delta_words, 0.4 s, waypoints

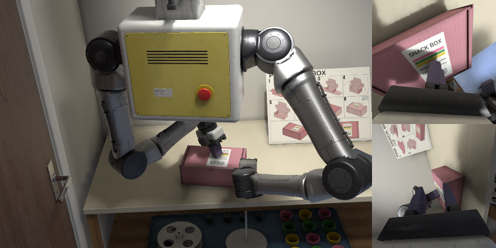R 148 889 1274, 20 34 92, -7 94 -34, 38. L 47 927 1441, 27 96 -12, 69 -28 -67, 0. Base. Camera 1028, -4 48 87, 100 7 0

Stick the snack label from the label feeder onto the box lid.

R right 35 up 11 near 18 tipaway 0 open 32 L left 1 up 4 near 6 tipaway 0 open 1 B500500500
